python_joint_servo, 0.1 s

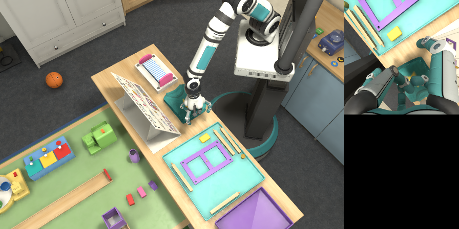R joints -50 36 116 28 30 69, 320 397 145, -16 16 -97, 70 -68 -23, 39, tips 0 28 100, 61 -20 146, 16 22 108, -16 22 108, -60 -19 147. Torso joints 801. Base. Camera 267 1159 1518, 11 -47 -87, -98 -18 -3
arm.servo_j([-0.865, 0.632, 2.023, 0.480, 0.515, 1.210])
arm.gripper.move(0.039)
arm.move_thumb(0.000, 0.028, 0.100)
arm.move_index(0.061, -0.020, 0.146)
arm.move_middle(0.016, 0.022, 0.108)
arm.move_ring(-0.016, 0.022, 0.108)
arm.move_little(-0.060, -0.019, 0.147)
torso.move(0.801)
base.move(0.000, 0.000, 0.000)

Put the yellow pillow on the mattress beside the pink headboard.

arm.servo_j([-0.864, 0.632, 2.023, 0.482, 0.515, 1.208])
arm.move_thumb(0.000, 0.028, 0.101)
arm.move_index(0.060, -0.020, 0.146)
arm.move_ring(-0.016, 0.021, 0.109)
arm.move_little(-0.060, -0.019, 0.146)
base.move(-0.010, 0.011, 0.000)
